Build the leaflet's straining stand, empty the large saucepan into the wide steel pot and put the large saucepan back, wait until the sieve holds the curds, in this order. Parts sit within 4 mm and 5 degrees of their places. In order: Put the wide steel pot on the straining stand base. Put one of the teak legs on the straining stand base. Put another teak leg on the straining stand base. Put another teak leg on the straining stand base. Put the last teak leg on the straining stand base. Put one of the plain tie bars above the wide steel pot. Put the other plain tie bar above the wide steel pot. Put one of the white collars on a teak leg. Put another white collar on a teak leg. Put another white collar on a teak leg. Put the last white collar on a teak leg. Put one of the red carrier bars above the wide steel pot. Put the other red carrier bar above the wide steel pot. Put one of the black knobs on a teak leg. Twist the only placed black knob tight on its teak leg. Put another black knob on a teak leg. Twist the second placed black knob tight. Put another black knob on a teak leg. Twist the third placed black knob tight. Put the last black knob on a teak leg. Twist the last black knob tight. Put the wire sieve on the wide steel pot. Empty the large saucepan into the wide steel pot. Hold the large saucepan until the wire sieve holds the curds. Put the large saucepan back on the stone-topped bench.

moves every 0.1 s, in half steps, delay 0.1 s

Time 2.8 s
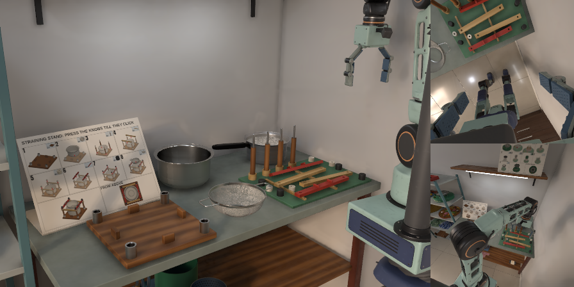C518 R620566617501600500590499543138e623494529

hold
B504502503
B515509511
B528518521
B539525529
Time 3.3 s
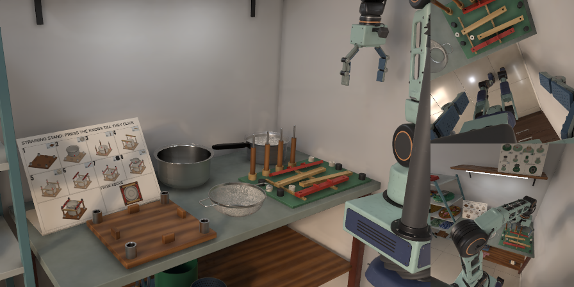C518 R615566619500600500589500545138e621494530

B545528534
B545528534
B538524529
B528518522
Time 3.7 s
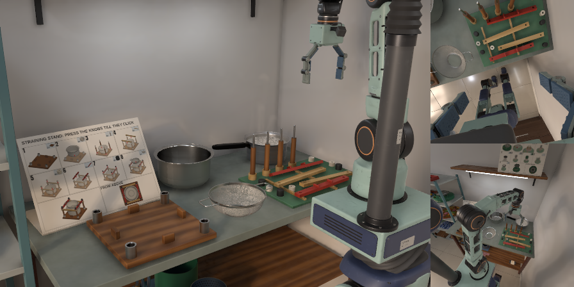C518 R584566629501600500584499554138e600494540

B515509512
hold
hold
hold
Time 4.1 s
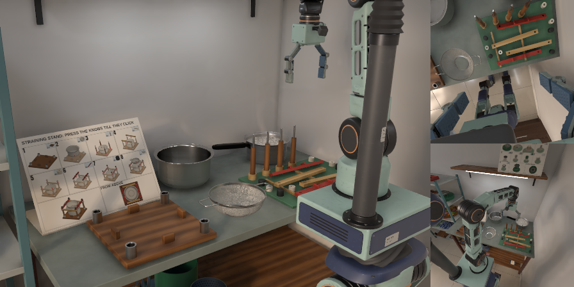C518 R575566631501600500583499556138e591494544

hold
hold
hold
R498502499500500500497
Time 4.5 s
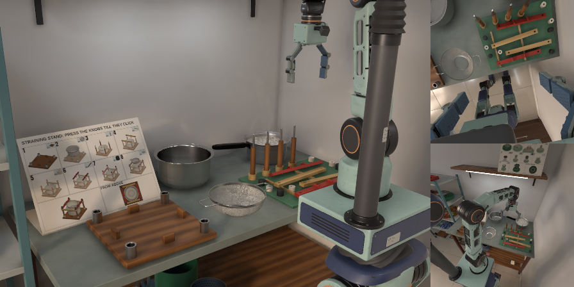C518 R576566631501600500583499556138e591494544

R488508501500494500500
R476518504503488499492
R460530505503480499500
R445538507503474499491
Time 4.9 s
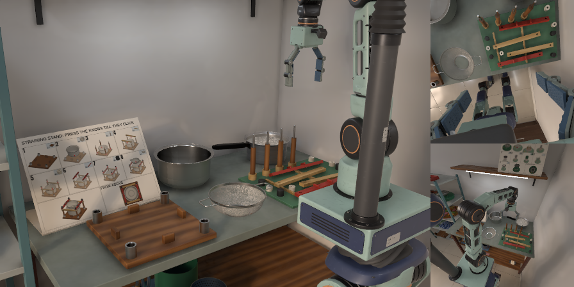C518 R572569631501600501579499561129e591494544

R436546508504468500500
R431554508504464500490
R429554508504464500500
R428554509505464498490
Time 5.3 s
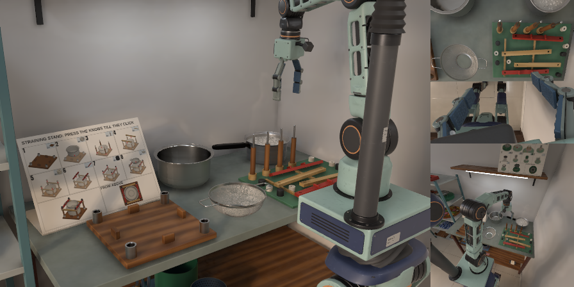C518 R558579633501600504562497579113e588495548

R428552509507464499500
R427554508506464501490
R427554508506464501500
R428554509504464500490
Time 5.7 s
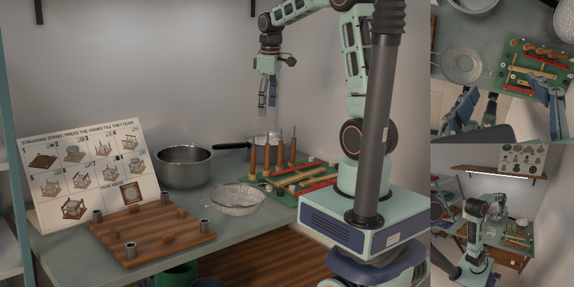C518 R542591635500600508538493592098e583497554

R427554508504462500500
R428554509506464501490
R428552509506464501500
R428552509504464500490
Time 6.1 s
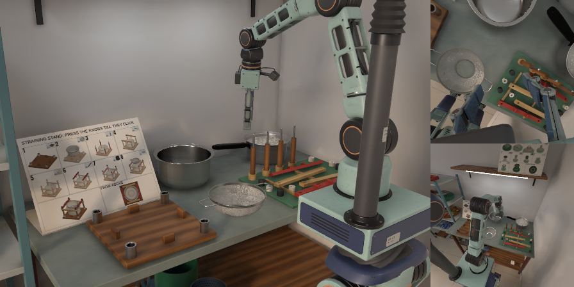C518 R526603637498599511511489599082e576500562

R428554509504464500500
R429554508506464501490
R428552507506464501500
R427552508506462501490
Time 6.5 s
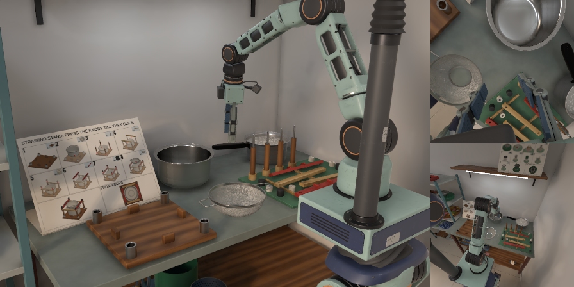C518 R511615639496599513484486598066e568506570

R428554511504464500500
R428554509504464500492
R434548508506466501500
R444542506506472501500
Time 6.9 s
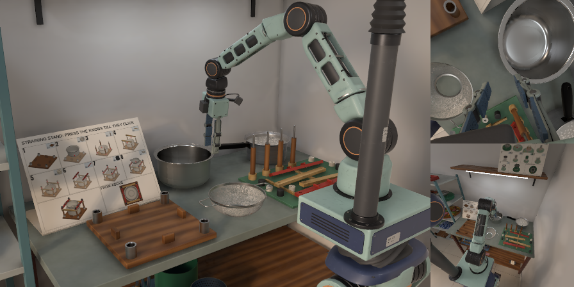C518 R495626641492599515458484589052e559515578

R460530505504480500500
R472520502502486501500
R487510503
R497502501502498501497
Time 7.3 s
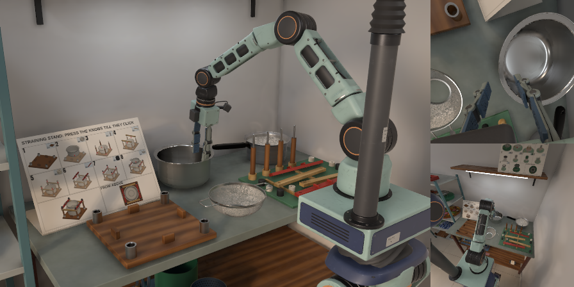C518 R487633642490598516446482582052e553521582

hold
hold
hold
hold
R497516505499500502500
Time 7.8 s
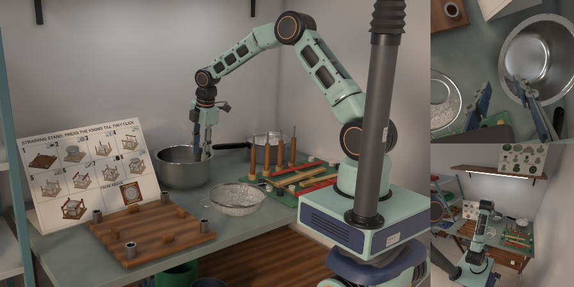C518 R487632642490598516445481582049e553521582

R495534511
R494552513
R493560510
R494562508
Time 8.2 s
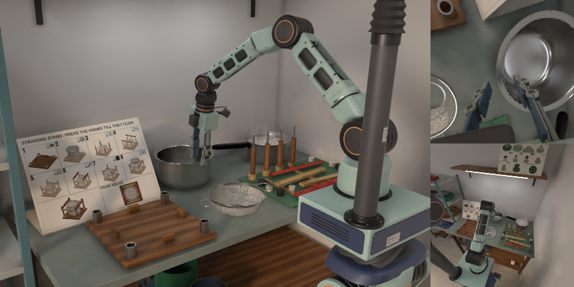C518 R486639644490598516446481582049e552525585

R493556510
R496546509
R497532505
R499516502
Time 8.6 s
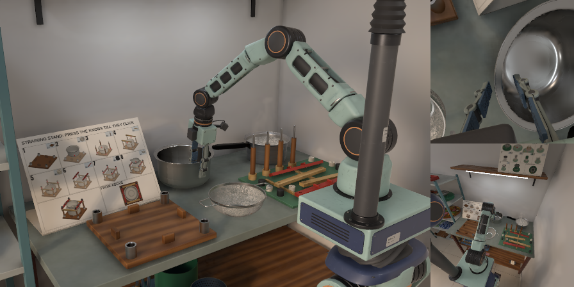C518 R485651646490598516446481582049e548532589

hold
hold
R500500500500500500460
R500500500500500500460
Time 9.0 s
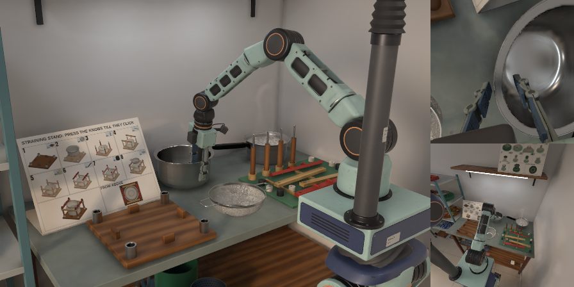C518 R485653646489598516446481582049e547533590

R500500500500500500460
R500500500500500500463
hold
hold
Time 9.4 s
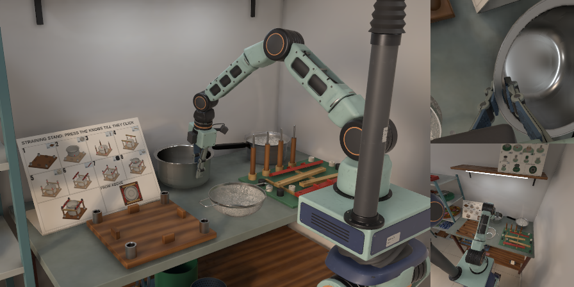C518 R485653646489598516446481582013e547533590

hold
hold
hold
hold
R498486499
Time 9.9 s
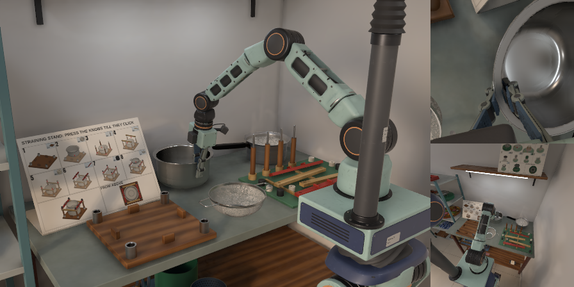C518 R485653646489598516446480582011e547533590

R498470499
R498448499
R501430503
R502408501
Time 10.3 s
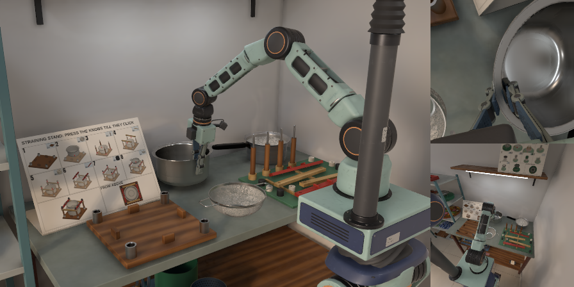C518 R484648646491599514445483582011e548531589

R499396502
R497390501
R500392500
R500390500
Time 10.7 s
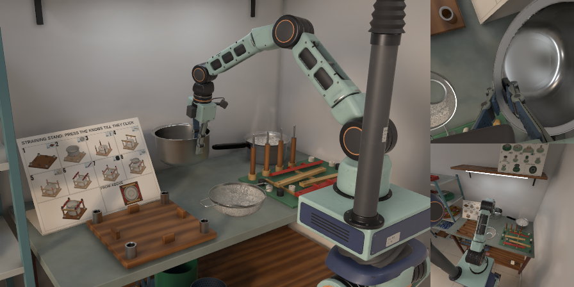C518 R484627646490598515445482582011e553523584

R498388499
R497392492
R495398479
R491420451
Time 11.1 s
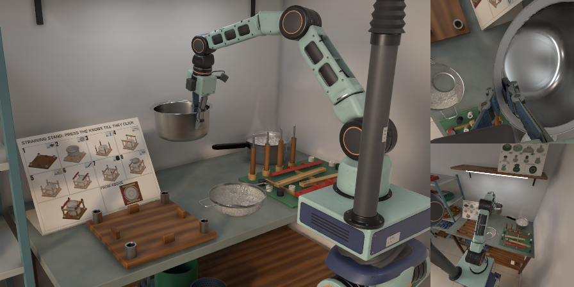C518 R484604646491598515445482582011e557517579

R485450421
R483490404
R480518401501500503500
R482538402
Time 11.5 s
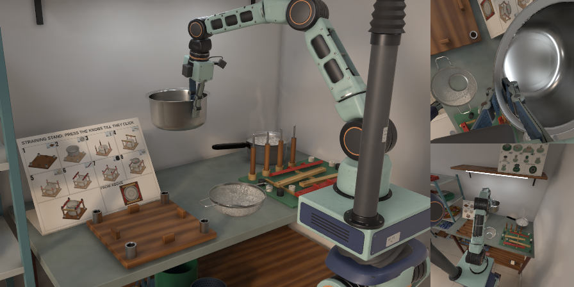C518 R481593631490598516446481582011e559510570

R483542404
R482542406
R482540406
R482540406
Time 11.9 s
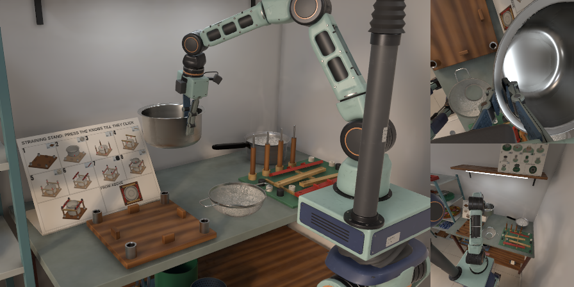C518 R477603610490598515446482582011e559506562

R483540404
R483540404
R483540404
R483542404
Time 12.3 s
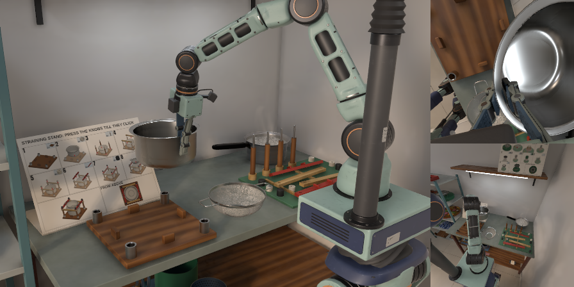C518 R473612589490598515446482582011e556505556

R483540404
R483540404501500503500
R483542404
R484542410
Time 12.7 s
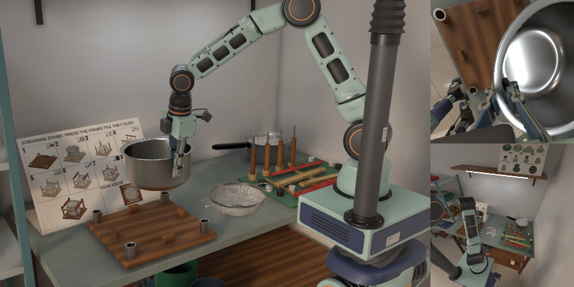C518 R469622568490598515446482582011e550507550

R485544417
R487540431
R490538448
R494530468
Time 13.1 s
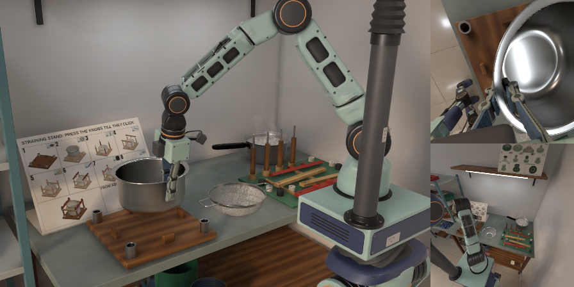C518 R465632551490598515446482582011e543511544

R497522483
R499508493
R501500498
hold
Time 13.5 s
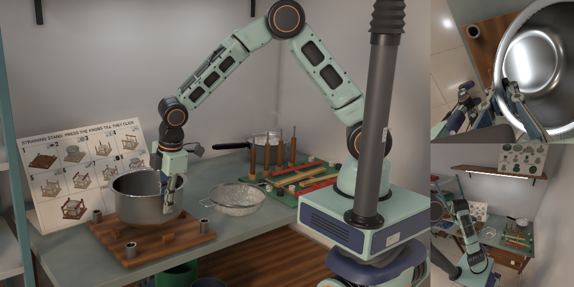C518 R464638546490598514446482582011e539513543

hold
R500496500505500503500
hold
R500502500
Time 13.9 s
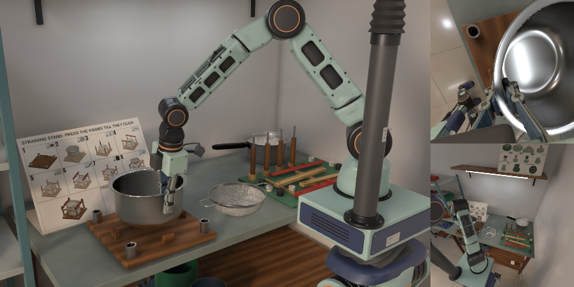C518 R464638546489598515446482582011e539513542

R501512503503500504500
R499520502504500504500
R498520499
R499518497505500503500
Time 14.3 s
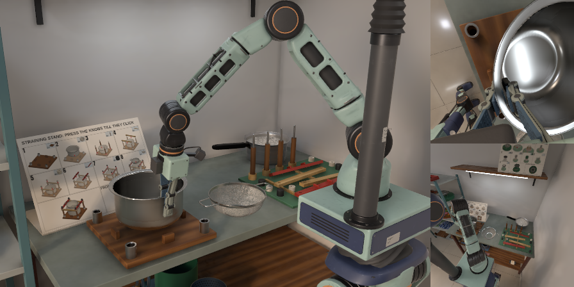C518 R464641546488598516446480582011e538514542

R500518500
R501512503
R502504501
hold
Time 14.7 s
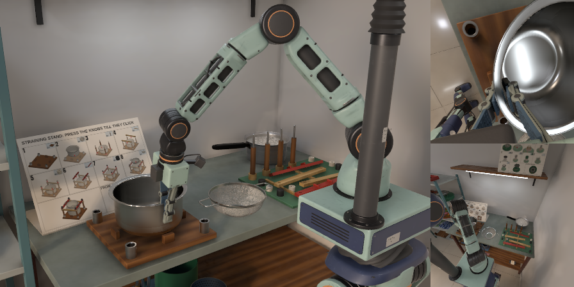C518 R464645546488598517446479582011e535516541

hold
hold
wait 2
R500494500
hold
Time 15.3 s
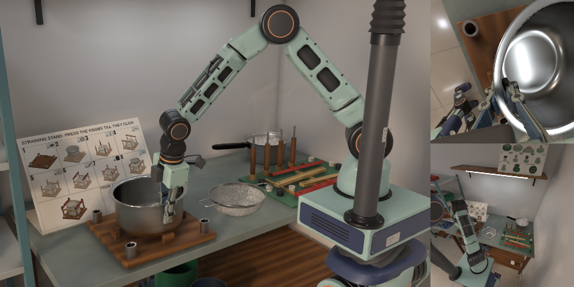C518 R464645546488598517446479582011e535516541

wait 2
R500498500
R501502498501500503500
R501504498
R501504498
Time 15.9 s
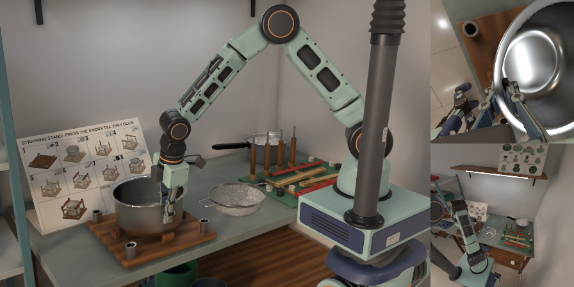C518 R464645546488598517446479582011e535516541

R500504500
R500506500
R500504500
hold
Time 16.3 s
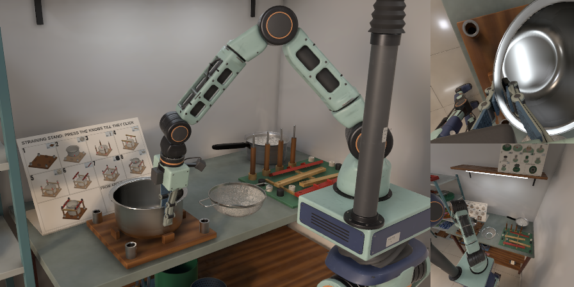C518 R464647545488598517446479582011e534516541

hold
R500500500500500500533
hold
R502500501
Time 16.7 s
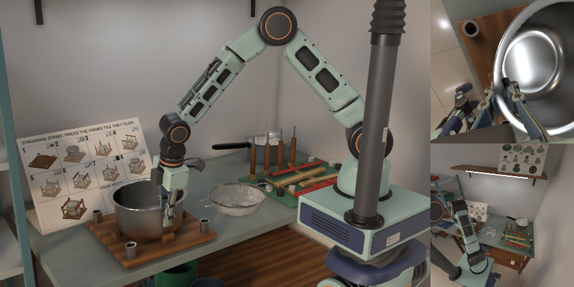C518 R464647545488598516446480582017e534517541

hold
hold
hold
hold
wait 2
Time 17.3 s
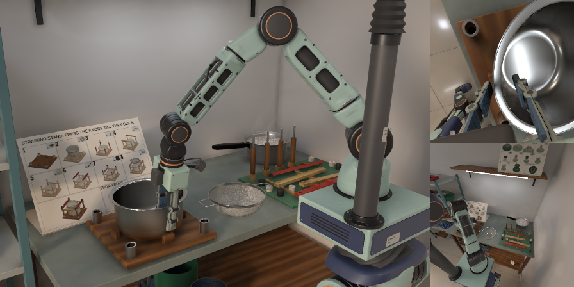C518 R464647546488598517446479582045e534517541

hold
R500502500
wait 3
R504484497
R505464494
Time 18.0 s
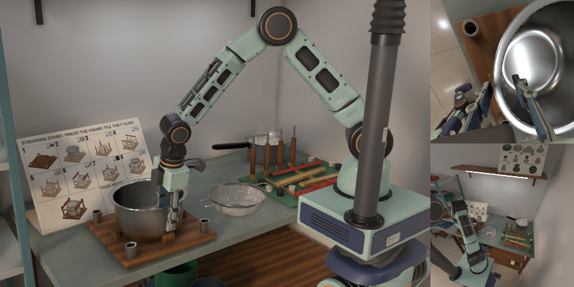C518 R464648546488598517446479582045e534517541

R508440488
R510422489498502499500
R514412503497512501500
R521418521497522501500
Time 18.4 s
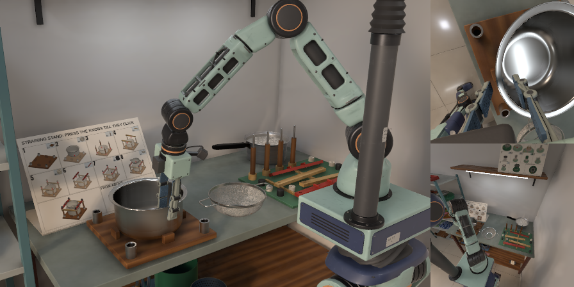C518 R466636544488598516447480582045e541511540

R531438546496530500500
R540460569494536499500
R549476587494538499500
R552484593496536500497
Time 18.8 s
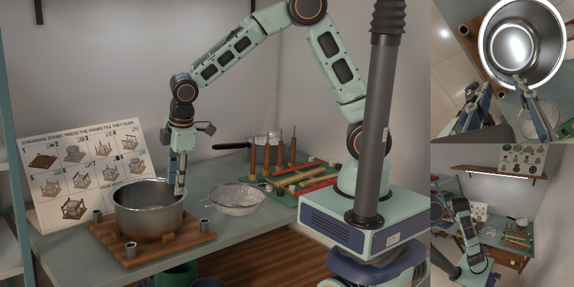C518 R472622553490598516466482592045e552504542

R553488595496534500500
R551490595496534500500
R553492595496534500500
R554492594497534501500
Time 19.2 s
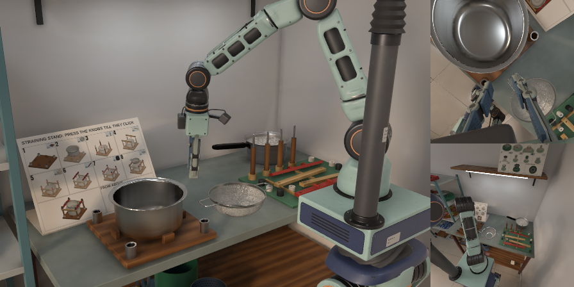C518 R484619573494599514491486599042e560501546

R554492594497534501500
R553490595496534500500
R551490595496534500500
R551492595496534500500
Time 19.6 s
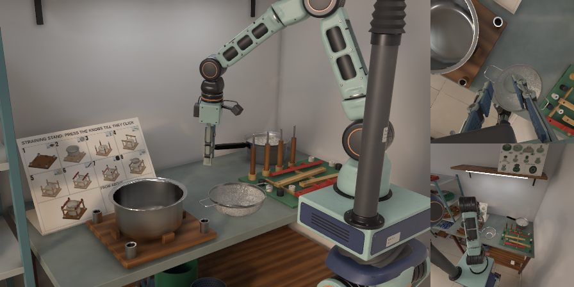C518 R496617593496599512517489598042e565500551

R551492595497534501500
R554492594497534501500
R554490594496534500500
R553490595496534500500
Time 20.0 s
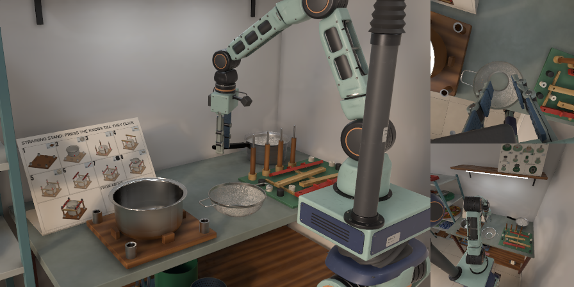C518 R507615613498600509541493591042e566501557

R551492595497534501500
R553492595497534501500
R553490595496534500500
R552492593496534500497
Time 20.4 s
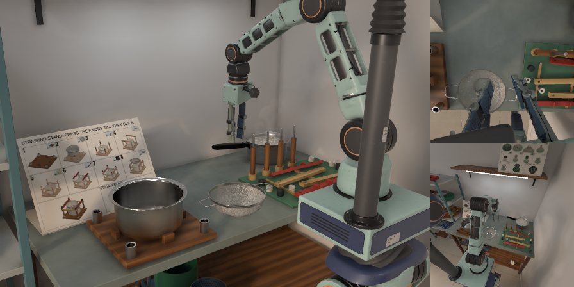C518 R519613634499600506563496577042e567505566

R551494595497534501497
R552496593497534501500
R547504581497534501500
R536510567497530501500
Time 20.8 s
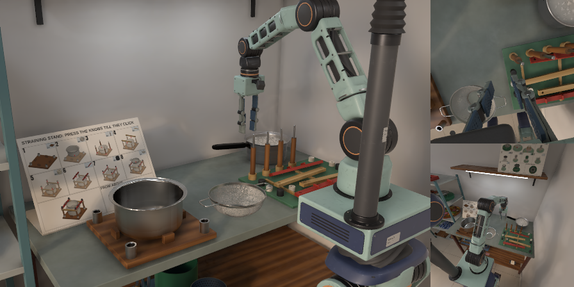C518 R531612654500600502581499559039e566511578

R523516543498522499500
R512518521500514500500
R503512508
hold
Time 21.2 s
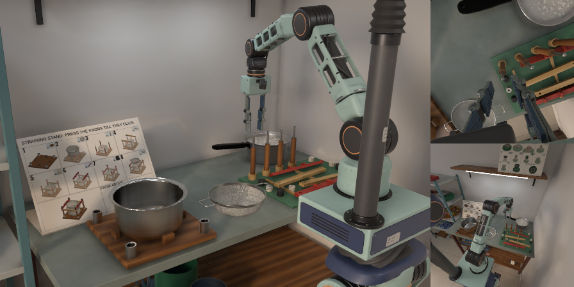C518 R537615664500600500590500544039e566517586

hold
hold
R500514500
R500530500499500497500
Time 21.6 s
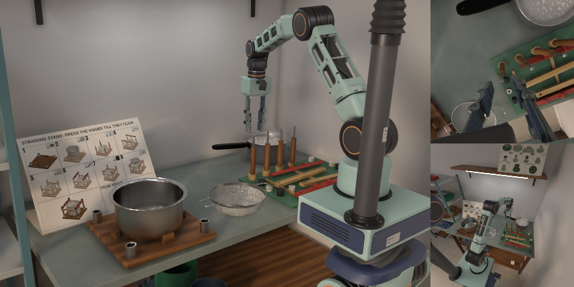C518 R537615665500600501590500543039e566517586

R499552502
R499568502
R500578500
R500580500
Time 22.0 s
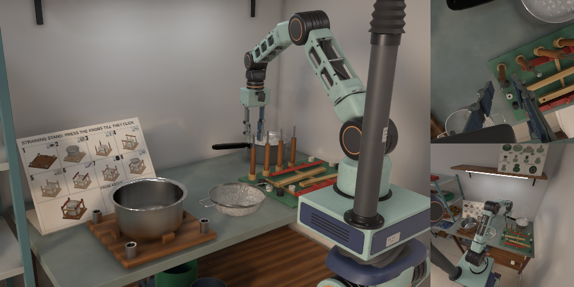C518 R537628665501600500590499543039e564521589

R500566500
R500550500
R500534500
R500524500
